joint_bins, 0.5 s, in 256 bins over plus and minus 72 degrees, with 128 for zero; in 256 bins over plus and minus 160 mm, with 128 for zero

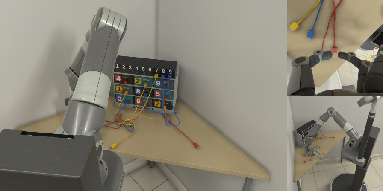R joints 9 53 36 106 -57 44 -160, 548 186 60, -2 3 -100, -92 -39 1, 14, tips 0 -20 158, 30 125 157, 0 18 160, -30 124 157. Torso joints 813. Base. Camera -419 -239 955, 80 10 -59, 12 -99 -1

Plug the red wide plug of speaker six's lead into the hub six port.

126 138 124 124 123 123 125 25 128 128 128 128 128 128 128 128 128 128 128 128 128 128 128 128
